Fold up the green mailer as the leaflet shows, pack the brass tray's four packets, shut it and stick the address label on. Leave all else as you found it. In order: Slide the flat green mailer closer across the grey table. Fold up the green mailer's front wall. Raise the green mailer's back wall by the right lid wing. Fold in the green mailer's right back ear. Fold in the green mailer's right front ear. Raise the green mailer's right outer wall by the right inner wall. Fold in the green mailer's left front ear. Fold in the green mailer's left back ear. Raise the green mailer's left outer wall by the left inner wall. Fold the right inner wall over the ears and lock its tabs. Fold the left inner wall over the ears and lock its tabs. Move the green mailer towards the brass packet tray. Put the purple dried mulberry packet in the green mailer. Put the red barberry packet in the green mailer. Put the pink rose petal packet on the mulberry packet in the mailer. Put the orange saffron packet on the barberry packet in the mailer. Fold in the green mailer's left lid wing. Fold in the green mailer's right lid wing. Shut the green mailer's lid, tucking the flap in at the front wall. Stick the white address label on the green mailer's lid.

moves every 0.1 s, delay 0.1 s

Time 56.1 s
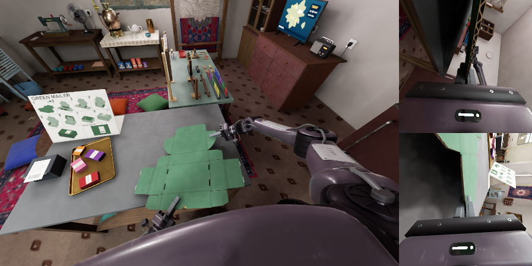C552 R517664374412547505453412498002e593586307 L478670287551506586477405521003e399608211 E485552

R495490503515495502500 L503507504487501504500
R496490501515496503500 L502506503487501504500
R496490499515496503500 L502506503486501504500
R497490498515497502500 L503507504486500504500e486487506
R497491497515497503500 L503507505486500504500
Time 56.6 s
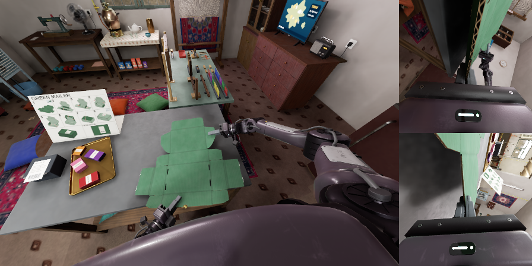C552 R515657374409541511458415469002e599585304 L479672288552529581483411543003e393602214 E485552

R498492496514497504500 L503507506487499503500
R498494495514497504500e510496494 L503507506487499503500
R498494494514496505500 L502506507487499503500
R499496492514496505500 L502506506488498503500
R500497490514497505500 L503507507488498503500
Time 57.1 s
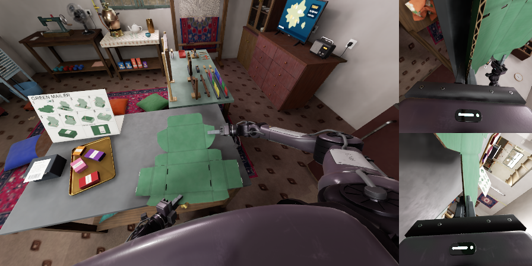C552 R514652371406531515466423446002e603584301 L480675289550548572488421561003e391599217 E485552

R500497489514497505500 L503507508488498503500
R501498489513497506500 L502506508488498503500
R502500488513497506500 L502506508488497503500
R502500487513497505500 L503506509488497502500
R502500486513497505500 L503506509489497502500
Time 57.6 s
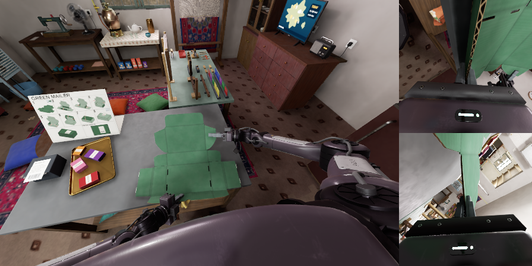C552 R515649365403516518476441423002e606587295 L481679291546567558491438578003e390599222 E485552

R501497485514495506500 L503504508491497501500
R500495485514493506500 L502502507493497500500
R499494485514492505500 L502501507493497499500
R499494484514492505500 L502501507493496498500
R500496484514492505500 L502501507493497499500
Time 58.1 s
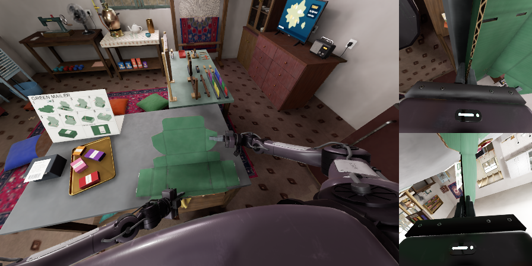C552 R515645357401503510490464407002e607589293 L482679293543575550488450586003e390599226 E485552

R501497484514492505500 L502501507493497499500
R501497483514491504500 L502500507493497498500
R502498484515491504500 L502500506493497498500
R502500484515492504500 L502501507494496499500
R502501484514492504500 L502501507494496499500
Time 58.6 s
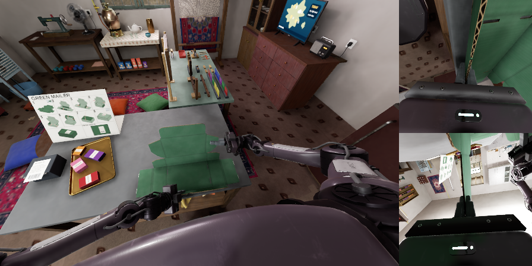C552 R515643347400495494506493400002e606589294 L482679295543580542484461591003e391599230 E485552

R504502481514491504500
R505503479514491503500 L501501504498498499500
R505505479514492502500
R505507479514492502500
R505509479514492502500
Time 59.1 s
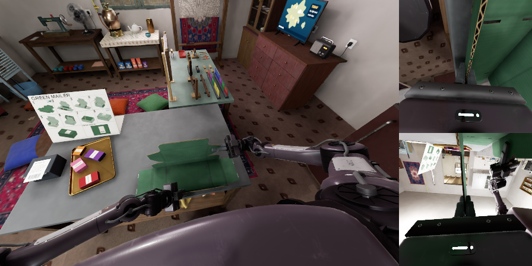C552 R517644336403494478520522405002e607586296 L482679296543581540483464592003e391600231 E485552

R505510479513492501500
R505512479514492501500
R505514480514493501500
R505516481514493501500
R504516484512494500500
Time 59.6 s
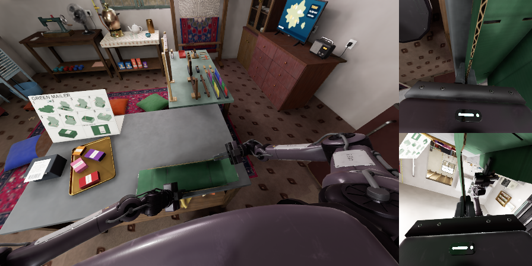C552 R519648324406502466530549418002e607581300 L482679296542581540483464592003e391600232 E485552

R501507499500498500500 L500502504
R499497514488502500500
R498493521483504500500
R498493523482505500500
R498494524481505500500
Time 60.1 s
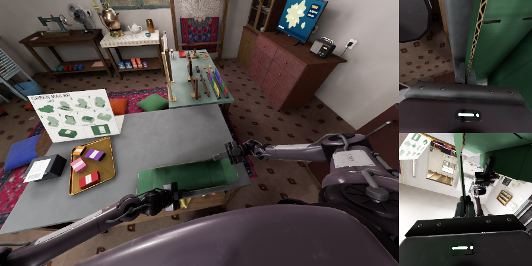C552 R518646329404497471526537411002e607583297 L482679296543581540483464592003e392600231 E485552

R497495524481505499500
R497497525482506499500
R497498525482506499500
R497500525482506498500
R497501526482506498500
